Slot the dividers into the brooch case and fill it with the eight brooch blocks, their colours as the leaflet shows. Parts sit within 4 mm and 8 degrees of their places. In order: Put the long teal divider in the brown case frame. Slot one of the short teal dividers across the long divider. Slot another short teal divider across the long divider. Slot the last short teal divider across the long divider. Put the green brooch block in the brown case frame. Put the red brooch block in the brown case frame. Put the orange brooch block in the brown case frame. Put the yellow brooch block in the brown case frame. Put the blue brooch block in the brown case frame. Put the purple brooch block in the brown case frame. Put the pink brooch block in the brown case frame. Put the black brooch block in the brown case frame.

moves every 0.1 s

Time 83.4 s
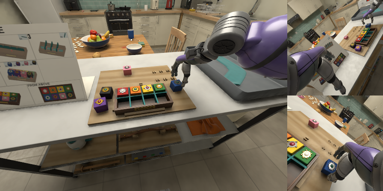C546 R542565340500600499476501597064t515507625i524586626m506586626r490540566e613525280 L403514273501600500475500403096t515512623i521394624m504394625r487393622e379522205 E490546

hold
hold
R500505500t500504500i500496500m500495500
R499509500
R499512500t500504500i500496500m500495500
R500511500501500500500t500504500i500495500m500495500
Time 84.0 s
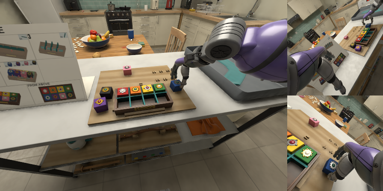C546 R541568340500600500476500597057t515510625i524583626m506582626r490540566e613527280 L403514273501600500475500403096t515512623i521394624m504394625r487393622e379522205 E490546

R500508500t500504500m500495500
R500504500t500504500i500495500m500495500
Rt500504500i500495500m500494500
Rt500504500i500494500m500495500
Rt500504500i500494500m500494500
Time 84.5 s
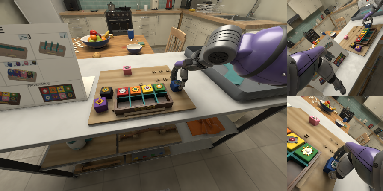C546 R541570340500600500476500597044t515516625i524575626m506574626r490540566e614527279 L403514273501600500475500403096t515512623i521394624m504394625r487393622e379522205 E490546

Rt500499500i500494500m500499500
Rt500502499i500499499m500499499
Rt500508499i500497499m500497499r500500499
R500498500t501515498i499496499m500494498r500500497
R500490500t501516498i499493499m500492498
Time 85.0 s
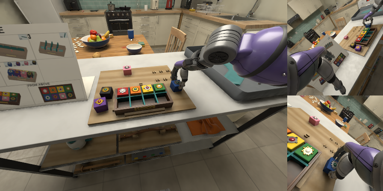C546 R541570340500600500476500597041t515516624i524573625m506573625r490540565e614527279 L403514273501600500475500403096t515512623i521394624m504394625r487393622e379522205 E490546

R500480499r500500497
R497468498t501515498i499492499m500491498r500500497
R491461496
R475471488500501500500r500500497e486485516
R459486481e476485524
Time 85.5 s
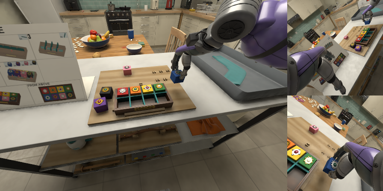C546 R538555339500600501476499597040t515517624i523572626m506572626r490540561e610522283 L403514273501600500475500403096t515512623i521394624m504394625r487393622e379522205 E490546

R451496477499501500500r500501497
R451499477499502500500
R450500476
R451500476500501500500t501516497r500501498e457490528
R451500476500501500500e453487524
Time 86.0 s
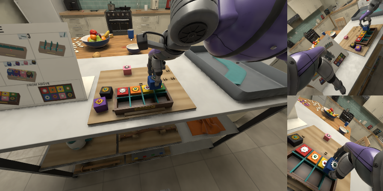C546 R510553324500600500479500598040t515517624i523572626m506572626r490542557e590516298 L403514273500600500475500403096t515512623i521394624m504394625r487393622e379522205 E490546

R451500476500501500500e449487521
R452500477500501500500e447491518
R454501478500501500500e448493514
R464506483500501500500e459497509
R477510488e473502505
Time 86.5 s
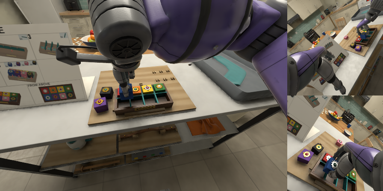C546 R487554313500600500481500598040t515517624i523572626m506572626r490542556e563512307 L403514273501600500475500403096t515512623i521394624m504394625r487393622e380522205 E490546

R489509494e486502502
R496504499500500501500
R500501500
R501501500
hold
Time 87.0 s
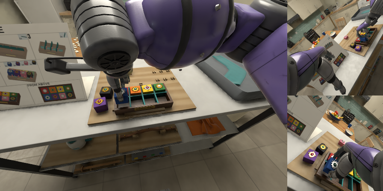C546 R482557311500600500481500598040t515517624i523572626m506572626r490542556e560512307 L403514273501600500475500403096t515512623i521394624m504394625r487393622e379522205 E490546

hold
R500505500502500500500
R501510499503500500500
R501512498502500500500
R500511499501500501500
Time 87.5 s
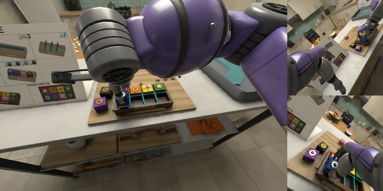C546 R482561310499600503482497598040t515517624i523572626m506572626r490542556e560514308 L403514273501600500475500403096t515512623i521394624m504394625r487393622e379522205 E490546

R500511500
R500509500
R500506500
hold
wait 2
R500501500t500508499i500496499m500496499
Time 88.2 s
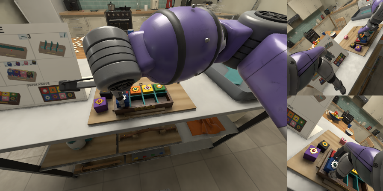C546 R482564311499600503481496598040t515517624i523572626m506572626r490542556e560517308 L403514273501600500475500403096t515512623i521394624m504394625r487393622e379522205 E490546

Rt500501500i500499500m500499500
R500502500t500499500i500501500m500501500
Rt500499500i500502500m500502500
Rt500499500i500503500m500503500
R500498500t500498500i500503500m500503500
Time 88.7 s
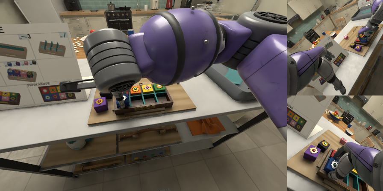C546 R482565311499600503481496598044t515514624i524574626m506574626r490542556e560517308 L403514273501600500475500403096t515512623i521394624m504394625r487393622e379522205 E490546

R497492500500499500500t500492500i500511500m500511500r500499504
R494487500500498500500t500491500i500512500m500513500r500498506
R493488500500492499500t500495500m500510500r500498506
R492493500500485499500m500504500r500499506
R491497500500482500500i500501500e510499499
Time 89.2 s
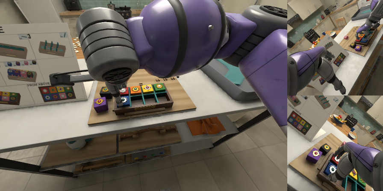C546 R479560311500600503469497595065t515507625i524587626m506587626r490540563e560515308 L403514273501600500475500403096t515512623i521394624m504394625r487393622e379522205 E490546

R491499500500482500500r500500503
R491499500500481500500
R492500500500481500500
R492500500499481500500
R492500500499482500500
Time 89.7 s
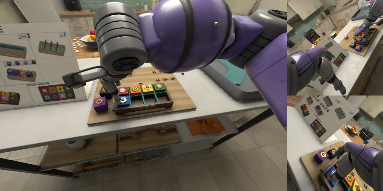C546 R475559310499600503438497578065t515507625i524587626m506587626r490540566e564517308 L403513273501600500475500403096t515512623i521394624m504394625r487393622e379521205 E490546

R491500500500482500500
R491500500500482500500e505504500
R491500500500481500500e505503500
R492500500499481500500e503504500
R492500501499482500500e500504500
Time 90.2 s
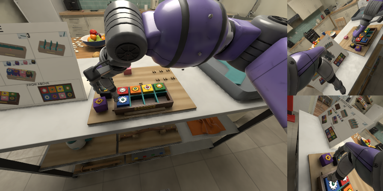C546 R470559310499600502415498552065t515507625i524587626m506587626r490540566e566519308 L403513273501600500475500403096t515512623i521394624m504394625r487393622e379521205 E490546

R491500501500482500500
R491501500500481500500
R491501500500481500500
R492500500500482500500
R491500500500481499500
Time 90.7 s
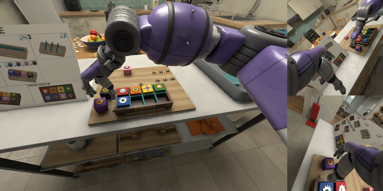C546 R465560310499600501403499523065t515507625i524587626m506587626r490540566e563523308 L403514273501600500475500403096t515512623i521394624m504394625r487393622e379522205 E490546

R492501500500481499500
R492502499499482500500
R493503500499482500500
R493505500500481500500
R495508500500482500500
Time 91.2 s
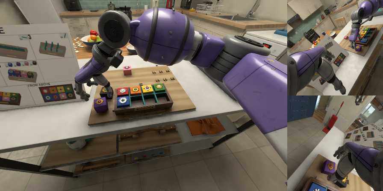C546 R461562310500600500401500484065t515507625i524587626m506587626r490540566e556528309 L403514273501600500475500403096t515512623i521394624m504394625r487393622e379522205 E490546

R496509500500483500500
R498507500500489499500
R499504500500496499500
R500502500
hold
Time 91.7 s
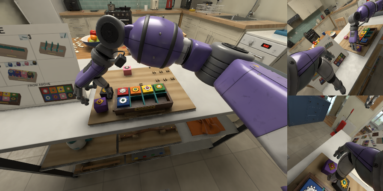C546 R460565310501600500406500467065t515507625i524587626m506587626r490540566e552531309 L403514273501600500475500403096t515512623i521394624m504394625r487393622e379522205 E490546

hold
R500504500500499501500t500504500i500497500m500495500
R500509500500498501500
R500512500t500504500i500496500m500495500e500502501
R500511500t500504500i500496500m500494500e500501501
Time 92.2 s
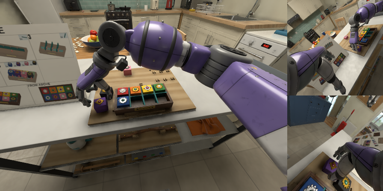C546 R460568310500600500406500466057t515511625i524584626m506582626r490540566e553532309 L403514273501600500475500403096t515512623i521394624m504394625r487393622e379522205 E490546

R500507500t500504500i500496500m500494500e501503500
R500503500t500504500i500496500m500494500
Rt500504500i500495500m500494500
Rt500504500i500495500m500494500
Rt500504500i500494500m500494500
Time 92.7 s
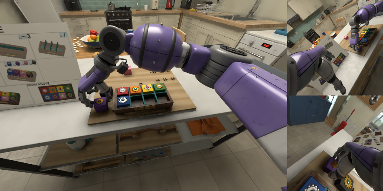C546 R460569310500600500406500466045t515516625i524577626m506574626r490540566e553533309 L403514273501600500475500403096t515512623i521394624m504394625r487393622e379522205 E490546

Rt500499500i500494500m500499499
Ri500494500
Rt500502500i500498500m500497499
R500499500t501509499i500498499m500494499
R500492500t501516498i499496499m500492499r500500497
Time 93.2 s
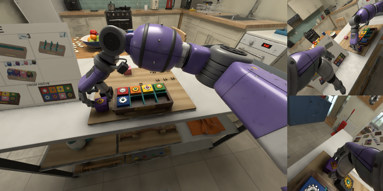C546 R460569310500600500406500466042t515515625i524572626m506572626r490540566e553533309 L403514273501600500475500403096t515512623i521394624m504394625r487393622e379522205 E490546

R500483500t501518497i499494498m500492498
R500477500500504500500r500500497
R500477500500509500500i500492498m500490497r500500497
R501480500500513500500
R503483500500516500500r500500497
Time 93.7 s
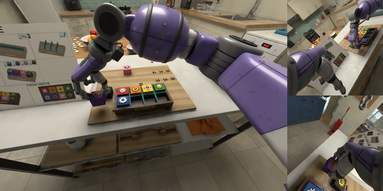C546 R460559310500600500403500477040t515517624i524572625m507571626r490540561e554526309 L403514273501600500475500403096t515512623i521394624m504394625r487393622e379522205 E490546

R506486500500518500500
R509488500500519500500i499493499r500501497e514484498
R512492501500518500500e517485497
R514495502500518500500e518487496
R515497502500518500500r500501498
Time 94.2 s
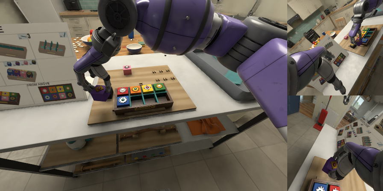C546 R464553310500600500400500508040t515517624i524572625m507571626r490541558e563518308 L403513273501600500475500403096t515512623i521394624m504394625r487393622e379521205 E490546

R516500501500518500500
R516500501500518500500
R516500501500518499500r500502499
R515500501500518499500
R515500501500518500500
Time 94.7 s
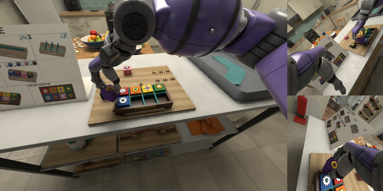C546 R474554312500600500410500545040t515517624i524572625m507571626r490543555e570516306 L403514273501600500475500403096t515512623i521394624m504394625r487393622e379522205 E490546

R516500501500518500500
R516500502500519500500e508492496
R515500501500518500500e506490496
R515500501500518499500
R516499501500518499500
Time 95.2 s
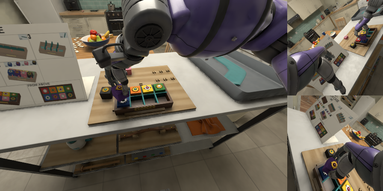C546 R482553312500600501431499573040t515517624i524572625m507571626r490544555e575512304 L403514273501600500475500403096t515512623i521394624m504394625r487393622e379522205 E490546

R516500501500518500500
R515500501500518500500
R515500501500518500500
R516500501500518500500
R515501502500518499500e499492498
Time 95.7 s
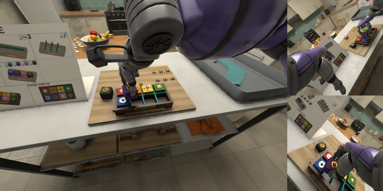C546 R490553313499600501457499590040t515517624i524572625m507571626r490544555e576510303 L403514273501600500475500403096t515512623i521394624m504394625r487393622e379522205 E490546

R512506501500517499500
R509509501500516499500
R505507501500510500500
R502505500
hold
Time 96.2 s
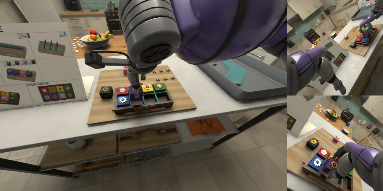C546 R495556313500600501482499598040t515517624i524572625m507571626r490544555e575508303 L403513273501600500475500403096t515512623i521394624m504394625r487393622e379521205 E490546

hold
Rt501516497m499489496
hold
R500501500
R500506500501499499500
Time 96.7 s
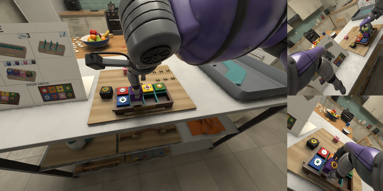C546 R495556313500600501482499598040t516516624i524572625m506571625r490544555e575508303 L403513273501600500475500403096t515512623i521394624m504394625r487393622e379521205 E490546

R500511499502497498500
R500512499502497498500
R501511500502499499500
R501511500
R500510500
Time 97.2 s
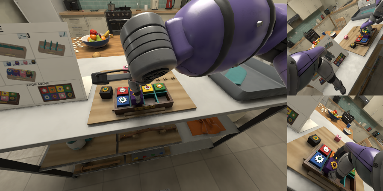C546 R496562313502600504479497598040t516516624i524572625m506571625r490544555e574511304 L403513273501600500475500403096t515512623i521394624m504394625r487393622e379521205 E490546

hold
R500502500
hold
hold
R500500501t500512498i499495499m500493497
R500501501t500504500i500498500m500497500
